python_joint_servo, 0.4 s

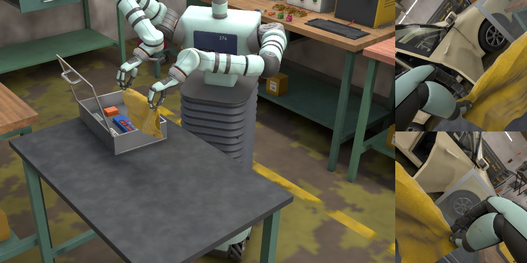R joints 143 62 -133 126 -140 88 -79, 502 -244 1059, 21 -15 -97, 78 -57 26, 0, tips 13 33 104, 19 44 105, 3 43 104. L joints 94 29 -63 78 75 -65 55, 623 -79 1059, 21 -15 -97, -78 57 -26, 1, tips 13 -35 103, 18 -47 104, 3 -50 105. Torso joints 230. Base. Camera 2087 490 1865, -83 -24 -50, -28 96 1
right.servo_j([2.494, 1.081, -2.323, 2.206, -2.447, 1.528, -1.376])
right.gripper.move(0.000)
right.move_thumb(0.013, 0.033, 0.104)
right.move_index(0.019, 0.044, 0.105)
right.move_middle(0.003, 0.043, 0.104)
left.servo_j([1.635, 0.514, -1.092, 1.355, 1.314, -1.131, 0.961])
left.gripper.move(0.001)
left.move_thumb(0.013, -0.035, 0.103)
left.move_index(0.018, -0.047, 0.104)
left.move_middle(0.003, -0.050, 0.105)
torso.move(0.230)
base.move(0.000, 0.000, 0.000)

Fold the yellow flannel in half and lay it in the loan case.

right.servo_j([2.488, 1.074, -2.319, 2.197, -2.443, 1.525, -1.378])
right.move_thumb(0.014, 0.042, 0.101)
right.move_index(0.017, 0.037, 0.102)
right.move_middle(0.004, 0.042, 0.103)
left.servo_j([1.632, 0.515, -1.091, 1.347, 1.317, -1.125, 0.950])
left.gripper.move(0.000)
left.move_thumb(0.014, -0.041, 0.101)
left.move_index(0.017, -0.042, 0.102)
left.move_middle(0.003, -0.048, 0.103)
base.move(-0.062, -0.091, -0.046)
